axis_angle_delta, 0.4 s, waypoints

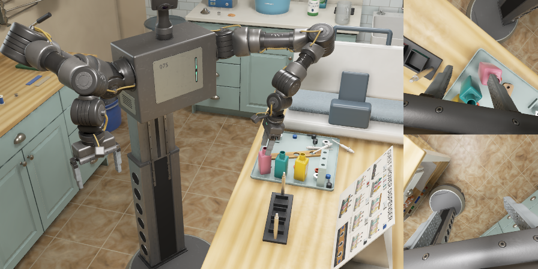R 418 -477 407, 0 0 -100, 0 -100 0, 110. L 357 244 168, -10 -18 -98, -86 51 -1, 62. Base. Camera 1488 -884 1230, -69 50 -53, 60 80 -3

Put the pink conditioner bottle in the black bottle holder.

right position: 0.0 0.1 0.1; rotation: -0.92 -0.39 0.05 0.1
left position: -3.2 6.1 0.5; rotation: -0.45 0.29 0.84 6.2
base: 0.0 0.0 0.0
